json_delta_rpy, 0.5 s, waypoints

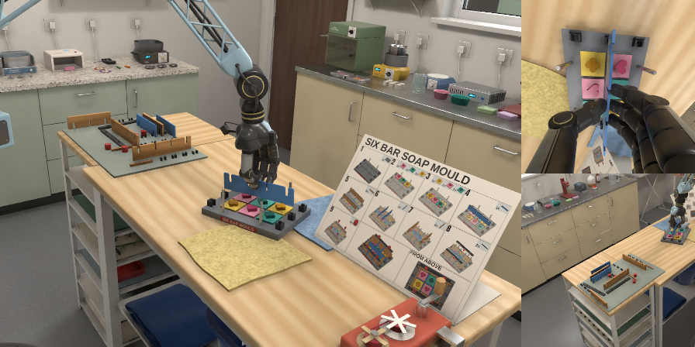R 614 -525 110, 10 -6 -99, 99 4 10, 0, tips 0 -13 176, 30 10 178, 0 9 178, -30 9 179. Camera -442 -1201 681, 77 49 -40, 55 -83 5

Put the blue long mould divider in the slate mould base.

{"arm": {"position": {"x": 0.7, "y": 2.9, "z": -24.4}, "rotation": {"roll": -0.2, "pitch": -0.1, "yaw": 0.5}, "thumb": {"thumb_x": 0.0, "thumb_y": 15.4, "thumb_z": -7.1}, "index": {"index_x": 0.0, "index_y": -6.7, "index_z": -2.8}, "middle": {"middle_x": 0.0, "middle_y": -11.1, "middle_z": -5.4}, "ring": {"ring_x": 0.0, "ring_y": -8.3, "ring_z": -3.4}}}
